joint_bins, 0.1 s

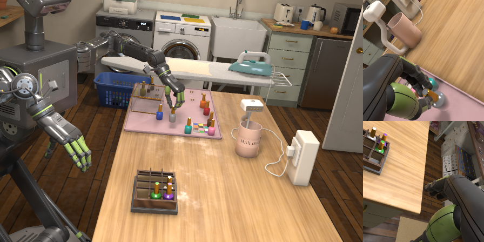R joints 137 86 -116 131 84 -74 38, 386 -312 1058, 1 0 -100, 99 15 1, 96, tips 15 -12 123, 21 106 124, 4 106 125, -13 107 122, -28 104 102. L joints 87 102 -89 121 80 -48 16, 393 428 963, 8 -1 -100, -99 12 -8, 6, tips 15 -36 124, 24 -59 125, 6 -55 124, -10 -42 56, -22 -41 51. Torso joints 396. Base. Camera 969 -1081 1626, -30 86 -41, 92 38 11

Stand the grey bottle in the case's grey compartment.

128 128 128 128 128 128 128 255 128 128 128 128 128 128 128 128 128 128 128 128 128 128 128 131 122 136 132 127 118 138 0 128 128 128 128 128 128 128 128 128 128 128 128 128 128 128 128 128 128 128
